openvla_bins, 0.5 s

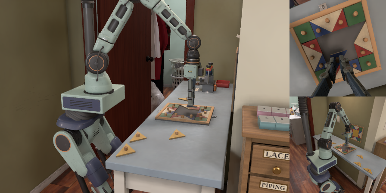R 225 22 1377, 0 96 26, 39 -24 89, 11. Base. Camera 461, 0 -96 -27

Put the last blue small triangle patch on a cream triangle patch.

107 115 191 127 126 127 0 128 128 128
